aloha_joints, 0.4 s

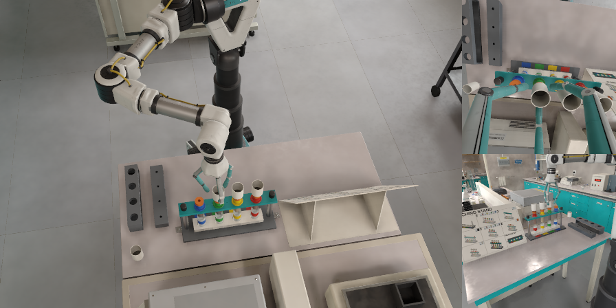R joints 94 58 -94 104 91 -86 -4, 585 -322 244, 4 2 -100, 64 77 4, 54, tips 0 -33 199, 28 17 200, -29 17 199. Torso joints 491. Base. Camera 1296 -630 1624, -50 25 -83, 44 90 1
[1.640, 1.006, -1.642, 1.815, 1.583, -1.509, -0.069, 0.31, 0.000, -0.033, 0.199, 0.028, 0.017, 0.200, -0.029, 0.017, 0.199, 0.491, 0.000, 0.000, 0.000]

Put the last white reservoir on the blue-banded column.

[1.719, 1.047, -1.613, 1.764, 1.644, -1.598, -0.159, 0.31, 0.000, -0.034, 0.199, 0.029, 0.017, 0.200, -0.029, 0.017, 0.199, 0.490, 0.000, 0.000, 0.000]
